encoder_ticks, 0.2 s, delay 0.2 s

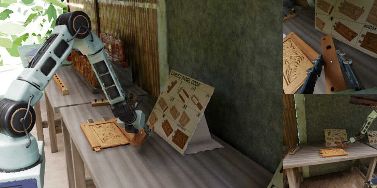R joints -39 43 -9 117 -44 -37 -155, 495 409 70, 38 67 -63, 87 -50 -1, 45. Torso joints 365. Base. Camera 206 -1203 686, 17 95 -26, 98 -19 -5
1604,2533,1949,3384,1544,1622,279,45,365,0,0,2048

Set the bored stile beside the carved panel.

1363,2505,1809,3472,1886,1648,255,33,365,0,0,2048
